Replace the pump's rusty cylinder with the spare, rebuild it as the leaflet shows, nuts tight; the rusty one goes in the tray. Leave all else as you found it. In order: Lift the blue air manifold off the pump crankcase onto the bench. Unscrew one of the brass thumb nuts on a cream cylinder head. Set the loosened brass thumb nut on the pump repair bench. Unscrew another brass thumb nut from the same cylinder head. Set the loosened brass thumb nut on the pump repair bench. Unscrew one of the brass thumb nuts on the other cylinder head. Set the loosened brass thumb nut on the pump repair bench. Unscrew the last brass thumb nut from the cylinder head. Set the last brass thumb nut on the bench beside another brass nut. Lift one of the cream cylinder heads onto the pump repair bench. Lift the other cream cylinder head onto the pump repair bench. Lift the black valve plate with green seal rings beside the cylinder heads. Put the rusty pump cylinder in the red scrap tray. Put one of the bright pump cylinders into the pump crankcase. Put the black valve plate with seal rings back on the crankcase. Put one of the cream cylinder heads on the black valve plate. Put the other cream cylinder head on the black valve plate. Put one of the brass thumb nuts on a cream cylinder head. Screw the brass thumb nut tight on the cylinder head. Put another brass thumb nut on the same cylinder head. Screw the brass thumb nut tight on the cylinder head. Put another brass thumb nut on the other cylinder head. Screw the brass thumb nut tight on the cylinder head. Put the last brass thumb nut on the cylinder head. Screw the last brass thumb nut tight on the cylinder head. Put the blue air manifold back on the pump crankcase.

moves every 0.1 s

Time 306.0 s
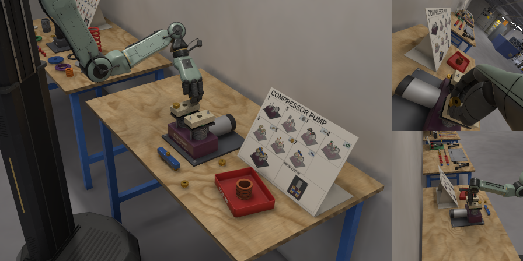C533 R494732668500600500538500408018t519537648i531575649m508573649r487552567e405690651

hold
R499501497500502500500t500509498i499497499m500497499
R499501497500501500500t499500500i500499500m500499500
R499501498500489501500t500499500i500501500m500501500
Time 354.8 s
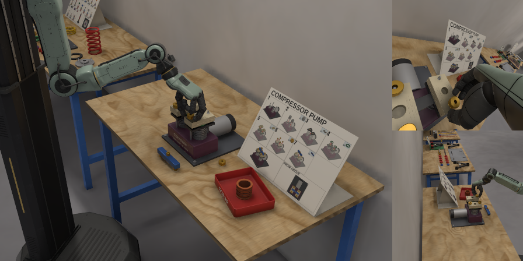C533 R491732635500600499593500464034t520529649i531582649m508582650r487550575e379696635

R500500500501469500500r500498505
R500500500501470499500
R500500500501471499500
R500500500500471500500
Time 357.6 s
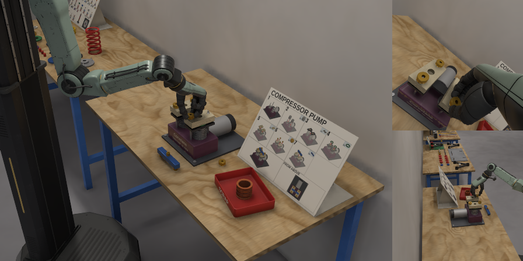C533 R491732635500600500584500554018t520537649i531574650m508575650r487550569e389695631

R500500499500533499500r500501498
R500500499500532500500
R500500499499531500500
R500500499499530499500
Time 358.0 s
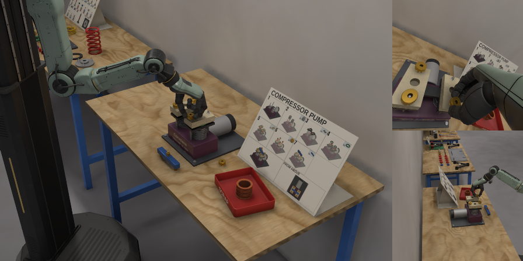C533 R491732635500600500600500509018t521537649i531574650m508574650r487551568e379696634

R500500499500529499500
R500500499500529500500
R500500499499529500500
R500500499499529500500
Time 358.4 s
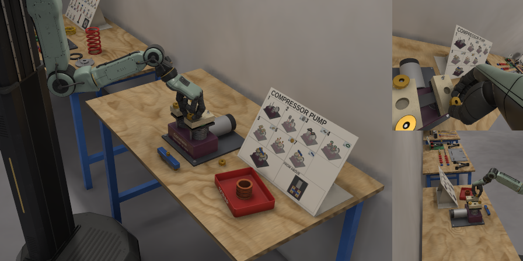C533 R491732635500600500594499465018t521537649i531574650m508574650r487551568e377696635

R500500499500530500500
R500500498500532501500
R499500498500533501500
R500500499500536501500
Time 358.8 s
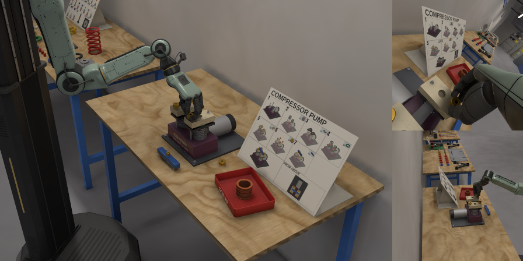C533 R491732635501600500566500425018t522537649i531574650m508574650r487551568e384696636

R499500498500539501500
R499500498500538501500
R499500499500535501500t498519494m499491496r500501500
R499500499500525501500t499509498i500496499m500496499
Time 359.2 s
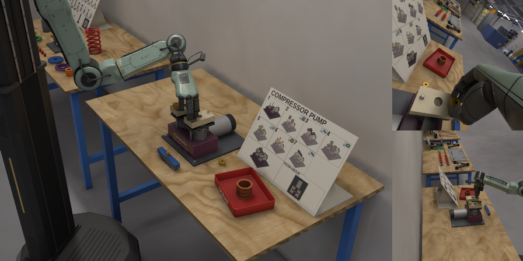C533 R491732635502600500518500402018t521536649i531574650m508573650r487551567e398693641

R499500498500512502500t501500500i500501500m501500500r500499500
R499500498500496502500t501500500m500501500r500499500
R499500499500480501500t501500500i500502500m500501500
R499500500501468500500i500502500m500502500
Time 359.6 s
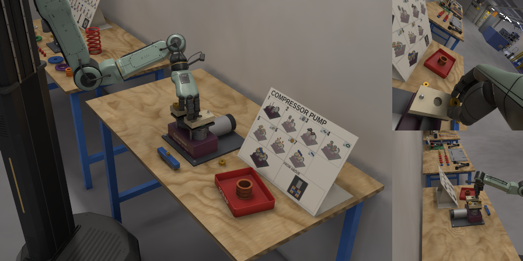C533 R491732635500600500531500405022t523534649i531575650m508574650r487551567e398693641

R499501500501461500500t499500499i500502500m500502500
R499501500500460500500t499496499i500505500m500507500r500500501
R499500500500462500500t497494499i500506500m500508500r500499506
R499500500500464500500m500506500r500499508
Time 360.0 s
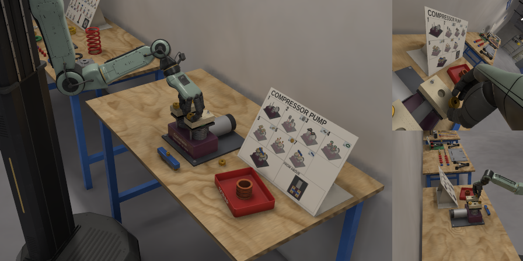C533 R491732635499600500578500437033t521529648i531581650m508582650r487550571e384696636

R500501500500466500500t498499500i500503500r500500508
R500501500501468499500r500499506
R500500501501469499500r500499504
R499500500500469500500r500499503
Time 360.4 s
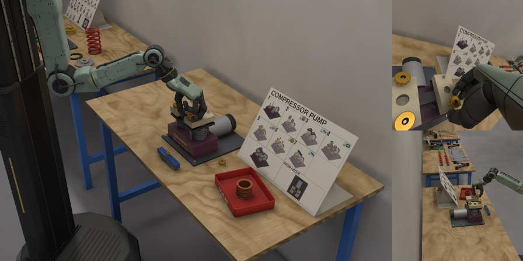C533 R491732635499600499598500481034t520529649i531582650m508583650r487549579e377696635

R500499500501469499500
R500499500501470499500
R501500500500471500500
R501500500500469500500
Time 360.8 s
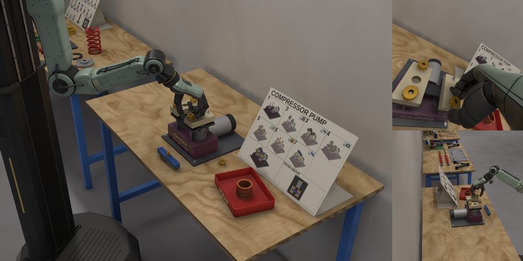C533 R491732635500600499597500526034t520529649i531582650m508583650r487549580e380696634

R500500500501468500500
R500499500501467500500
R500500500501464501500
R500500500500462501500
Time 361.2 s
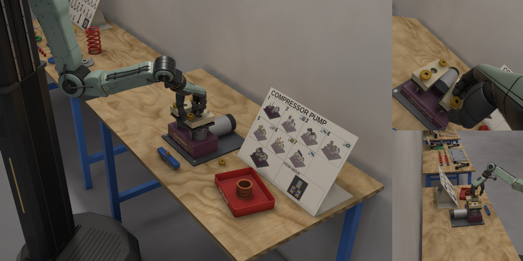C533 R491732635501600499570500572034t520529649i531582650m508583650r487549580e390695631

R501500500500459501500
R501500500500457501500t500501500i500499500m500498500
R500499500501461501500t500505500i500496500m500495500
R500499500501467501500t500508500i500492500m500491500
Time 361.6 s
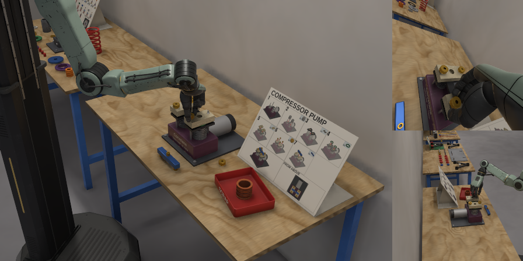C533 R491732635501600500517500599029t520532649i531580650m508580650r487549580e407691626

R500499500500478501500t500510500i500490500m500494500
Rt500504500i500495500m500494500
R499500500500510501500i500499500m500497499
R499500500500525501500t500508497i499497498m499494497r500500498
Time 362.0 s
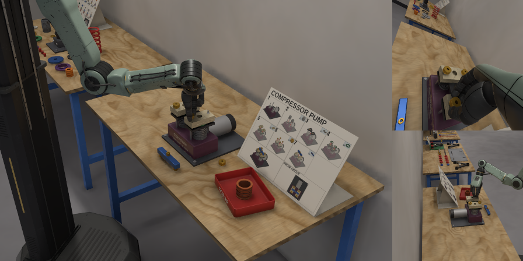C533 R491732635500600500516500599022t519535649i531576650m509576651r487549580e411689625

R499500499500536500500t501516495i498493498m499492496r500500496
R499501500500543500500t502518494i498492497m499490495
R499500500500544500500t502518495i499490497m500489496r500500496
R500500500500541499500r500500497
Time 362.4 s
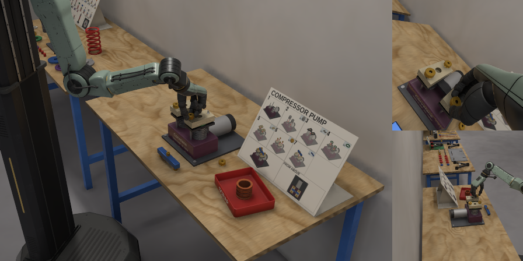C533 R491732635499600500570500571019t520537648i531575650m508575650r487549575e395694629

R500500500500538499500r500500497
R499499500500535499500r500501497
R499500500499533499500
R500500500499532499500r500501497
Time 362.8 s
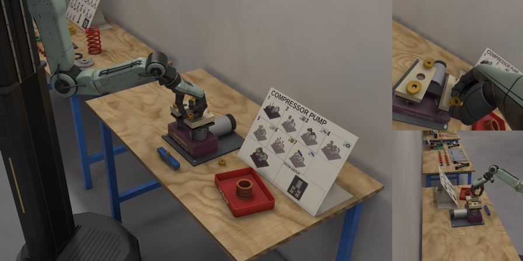C533 R491732635500600500596500527019t520537648i532575650m508575650r487550571e382696634

R500500500500531500500
R500500499500529500500r500501497
R500500499499529499500
R500500499499529499500
